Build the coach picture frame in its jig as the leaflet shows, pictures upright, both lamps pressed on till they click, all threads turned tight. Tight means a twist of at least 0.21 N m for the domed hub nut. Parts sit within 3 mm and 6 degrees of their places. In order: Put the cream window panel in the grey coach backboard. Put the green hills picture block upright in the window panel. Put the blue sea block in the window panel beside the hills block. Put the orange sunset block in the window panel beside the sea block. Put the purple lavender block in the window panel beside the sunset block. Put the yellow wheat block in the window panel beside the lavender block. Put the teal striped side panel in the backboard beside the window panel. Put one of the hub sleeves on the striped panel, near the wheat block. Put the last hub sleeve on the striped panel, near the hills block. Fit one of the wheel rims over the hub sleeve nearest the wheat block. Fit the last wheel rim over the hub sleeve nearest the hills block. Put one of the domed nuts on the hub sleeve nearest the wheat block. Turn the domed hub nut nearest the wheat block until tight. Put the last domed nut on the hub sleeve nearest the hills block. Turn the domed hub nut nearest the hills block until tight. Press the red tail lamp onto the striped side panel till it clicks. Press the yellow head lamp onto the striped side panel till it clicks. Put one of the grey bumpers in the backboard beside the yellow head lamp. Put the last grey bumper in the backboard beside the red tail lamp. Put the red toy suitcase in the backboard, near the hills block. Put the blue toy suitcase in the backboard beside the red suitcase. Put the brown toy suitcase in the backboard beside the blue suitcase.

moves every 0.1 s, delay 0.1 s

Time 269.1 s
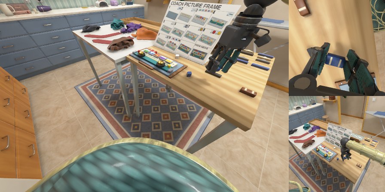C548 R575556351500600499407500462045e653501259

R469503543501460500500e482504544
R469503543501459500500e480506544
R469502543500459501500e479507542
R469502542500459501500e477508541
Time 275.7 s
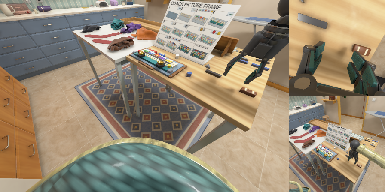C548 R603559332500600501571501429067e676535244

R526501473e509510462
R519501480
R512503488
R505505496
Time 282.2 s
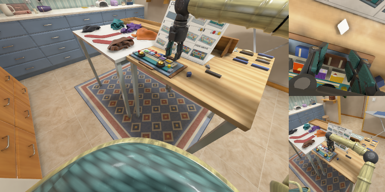C548 R543567397500600500568501427053e626520312

hold
R499502502
Re500498498
R500503502
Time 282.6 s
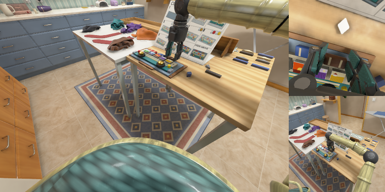C548 R543567397500600500568500427053e626520312

R501504501
R501506501500500500500
R500507501
R500505501
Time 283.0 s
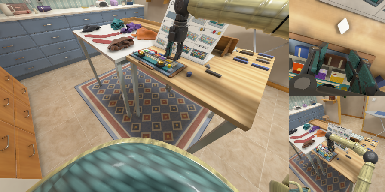C548 R543568397500600500568500427053e626521312

R500503501
hold
hold
R500502501500500500510
R500502501500500500507
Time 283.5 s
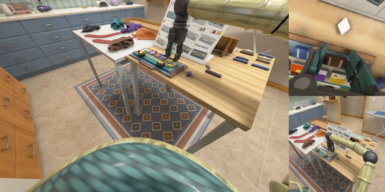C548 R543569397500600500568500427053e626521312

hold
hold
R500497501
R500490501
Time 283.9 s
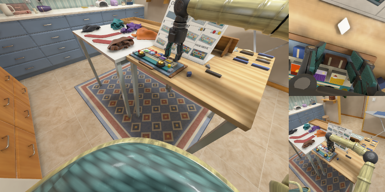C548 R543568397500600500568500427060e626520312

R500480501500500500530
R500472502e496484494
R500465502e494482494
R500460501e492479492
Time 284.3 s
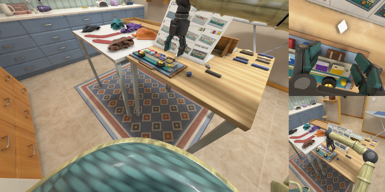C548 R543557397500600500568500427089e624516311

R500461500e491478492
R500468501e492481493
R500480502
R500492501
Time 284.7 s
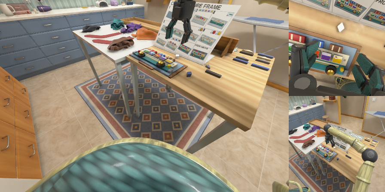C548 R543541397500600500568500427089e620510310

hold
hold
hold
hold
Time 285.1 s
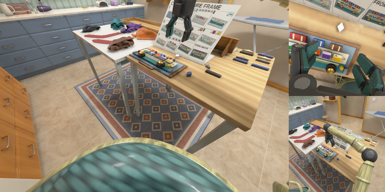C548 R543541397500600500568500427089e620510310

hold
hold
hold
hold
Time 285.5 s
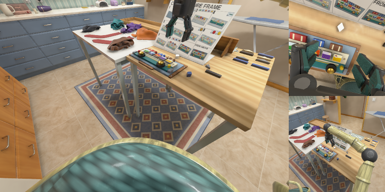C548 R543541397500600500568500427089e620510310

hold
hold
hold
hold
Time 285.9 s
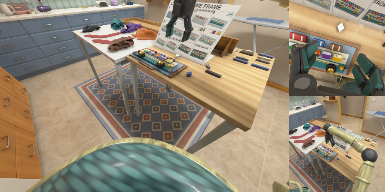C548 R543541397500600500568500427089e620510310

done
